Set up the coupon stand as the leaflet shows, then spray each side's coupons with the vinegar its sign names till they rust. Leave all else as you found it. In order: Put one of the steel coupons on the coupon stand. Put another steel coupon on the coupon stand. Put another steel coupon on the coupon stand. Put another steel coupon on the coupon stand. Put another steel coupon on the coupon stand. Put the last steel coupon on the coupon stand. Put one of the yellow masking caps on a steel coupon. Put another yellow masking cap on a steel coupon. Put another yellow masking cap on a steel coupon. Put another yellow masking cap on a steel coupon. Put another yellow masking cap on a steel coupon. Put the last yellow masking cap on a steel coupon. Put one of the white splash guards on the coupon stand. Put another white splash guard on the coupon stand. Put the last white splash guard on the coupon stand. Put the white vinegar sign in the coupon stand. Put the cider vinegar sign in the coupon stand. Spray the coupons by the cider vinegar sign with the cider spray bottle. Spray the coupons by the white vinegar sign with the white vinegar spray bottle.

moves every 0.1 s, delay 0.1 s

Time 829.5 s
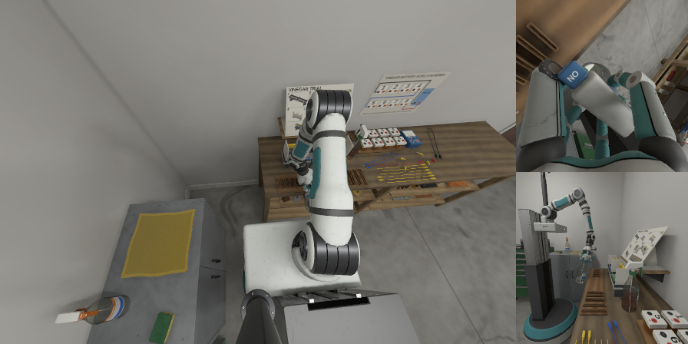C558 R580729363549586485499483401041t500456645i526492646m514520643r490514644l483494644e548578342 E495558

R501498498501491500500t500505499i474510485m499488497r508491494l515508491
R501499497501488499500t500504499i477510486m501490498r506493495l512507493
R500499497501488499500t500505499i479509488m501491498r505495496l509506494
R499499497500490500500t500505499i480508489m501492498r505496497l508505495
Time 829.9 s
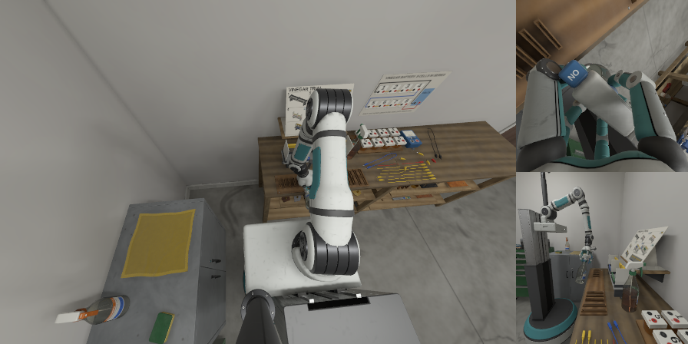C558 R581729363551586493512485402047t500450646i527492647m515521644r490515645l483494645e548577342 E495558

R500498498500494500500t500506499i481507490m501493498r504496497l507504496
Rt500506499r504496498l506503497
R501499499i482506491m501493499
Rt500506499m501494499r503496498l505502498
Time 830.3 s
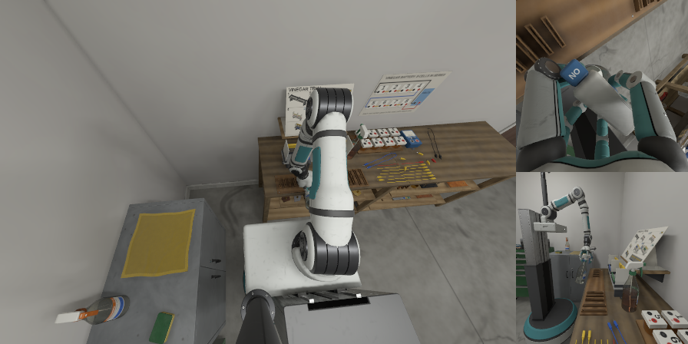C558 R580729363551586497520485403050t500447646i527492647m516522645r489516645l482495645e547576342 E495558

Ri483506492
hold
hold
Rt500510498i477507487m499491497r505494496l508502496
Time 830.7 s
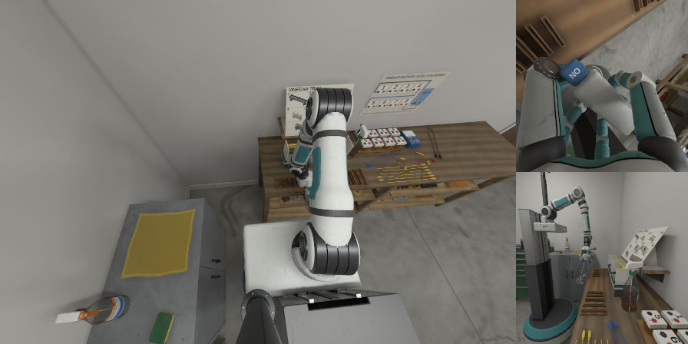C558 R580729362551586497519485403051t500446646i527492647m516523645r489516645l482495645e548576342 E495558

Rt500520496i467510479m492481491r512484489l519506488
Rt500528492i460513470m487474484r517477481l528508480
Ri460513468m488475484l528509479
Rt500522493i459514467r517478481l529511478
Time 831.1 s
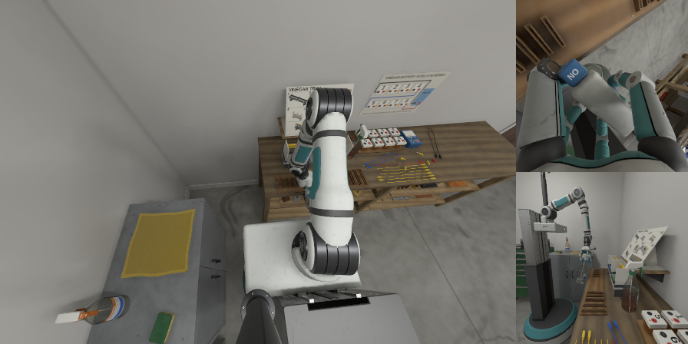C558 R580729362551586497519485403042t500454645i526491646m514520643r490514644l483493645e548576342 E495558

Rt500518494i462513471l529512477
hold
Rt500515495i464513474m491479489r515482485l526512481
Rt500510497i469512480m495484493r512487490l520510486
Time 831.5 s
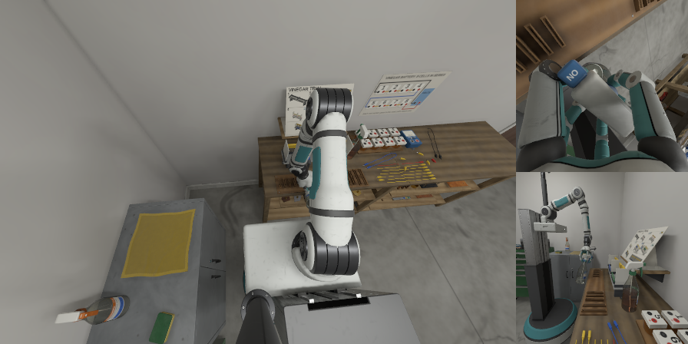C558 R580729362551586497519485403040t500456645i526491646m514519643r490514644l483493645e548576342 E495558

Rt500506498i473511483m498488495r509491492l516509489
Rt500504499i475510486m500490497r507493495l513508492
Rt500504499i477509487m501491498r506495496l511507493
Rt500505499i479508488m501492498r505496497l509506495
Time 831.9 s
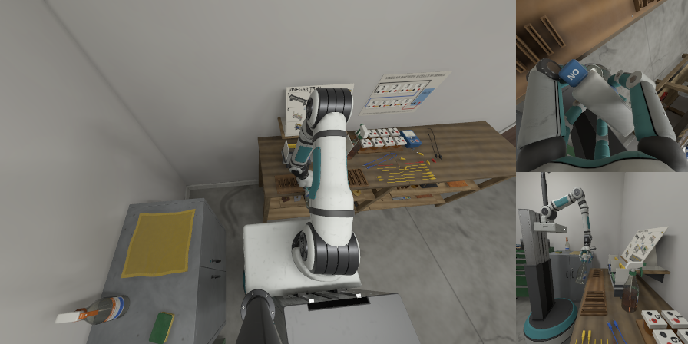C558 R580729362551586497519485403046t500450646i527492647m515521644r490515645l483494645e548576342 E495558

Rt500506499i480507490m501493499r504496498l507504496
Rt500506499i481506491m502493499l506504497
Ri482506491m502494499l506503497
Rr503496498l505502497
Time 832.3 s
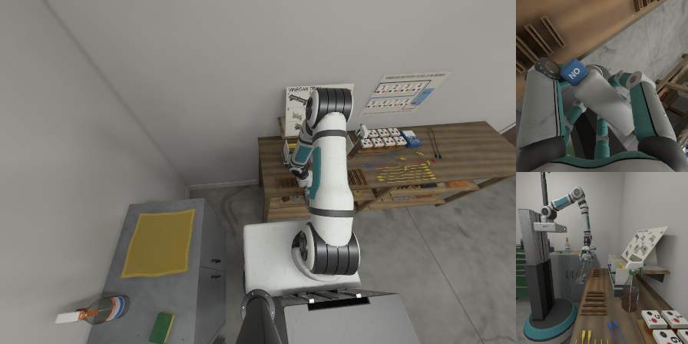C558 R580729362551586497519485403050t500447646i527492647m516522645r489516645l482495645e548576342 E495558

Rt500507499
Rt500509498i477507487m500491497r505494496l507503496
Rt500518496i468510479m493482491r512485489l518506489
Rt500527492i460513469m487474483r517477481l528509480
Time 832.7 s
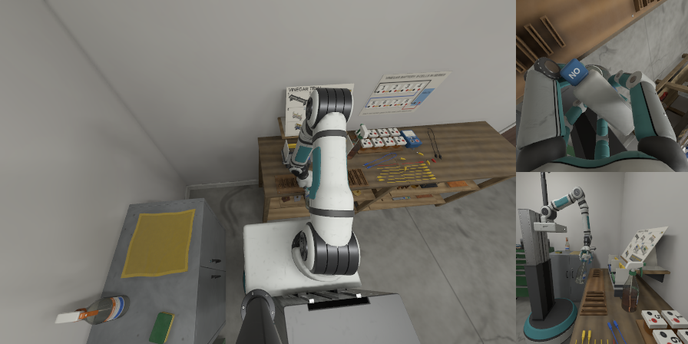C558 R580729362551586497519485403050t500447646i527492647m516522645r489516645l482495645e548576342 E495558

Ri459513468m488475484
Ri459514467m489477486r517478481l528511479
Rt500518494i462513471m489477486l529512478
hold
